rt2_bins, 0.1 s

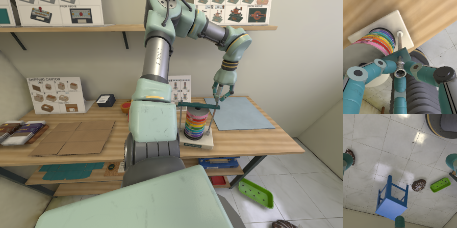R 281 -518 320, 1 0 -100, 42 91 0, 140, tips 0 -79 146, 67 39 146, -68 39 147. L 409 477 330, 0 0 -100, 93 -37 0, 14, tips 0 15 146, 13 -7 146, -12 -7 146. Base. Head 74 41. Camera 47 80 647, 21 73 -66, 96 -28 0

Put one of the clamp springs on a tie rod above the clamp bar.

0 128 128 128 128 128 128 5 128 128 128 128 128 128 128 128 128 128 128 123 128 128 128 254 128 128 128 128 128 128 128 128 128 128 128 128 128 128
